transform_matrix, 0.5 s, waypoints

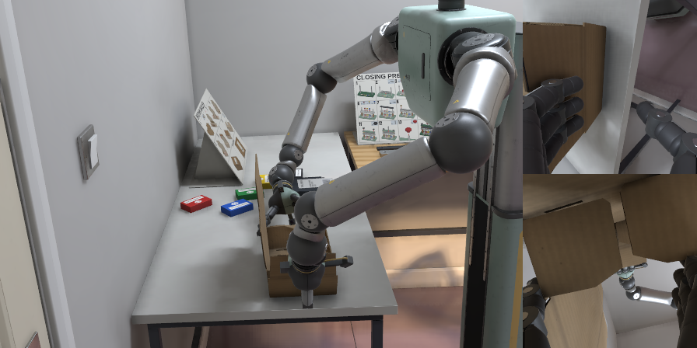R 459 -56 882, 7 97 -23, -98 12 19, 126, tips 0 -76 145, 23 74 147, 0 73 147, -23 74 146. L 467 268 887, -8 -66 -75, 9 74 -67, 54, tips 0 37 145, 23 -35 147, 0 -35 147, -23 -35 147. Base. Camera 657 1471 1598, -8 -94 -34, -99 11 -6
right matrix: -0.208 -0.976 0.070 0.459 -0.214 0.116 0.970 -0.056 -0.954 0.187 -0.233 0.882; gripper: 0.126; thumb: 0.000 -0.076 0.145; index: 0.023 0.074 0.147; middle: 0.000 0.073 0.147; ring: -0.023 0.074 0.146
left matrix: -0.993 0.085 -0.080 0.467 0.117 0.742 -0.660 0.268 0.003 -0.665 -0.747 0.887; gripper: 0.054; thumb: 0.000 0.037 0.145; index: 0.023 -0.035 0.147; middle: 0.000 -0.035 0.147; ring: -0.023 -0.035 0.147
base: 0.000 0.000 0.000

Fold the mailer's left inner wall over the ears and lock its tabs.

right matrix: -0.177 -0.981 0.080 0.456 -0.217 0.118 0.969 -0.057 -0.960 0.154 -0.234 0.873; thumb: 0.000 -0.073 0.146; index: 0.023 0.072 0.148; middle: 0.000 0.074 0.147
left matrix: -0.993 0.078 -0.089 0.458 0.118 0.680 -0.724 0.182 0.004 -0.729 -0.684 0.883; gripper: 0.055; thumb: 0.000 0.038 0.145; index: 0.023 -0.035 0.146; middle: 0.000 -0.035 0.146; ring: -0.023 -0.035 0.146
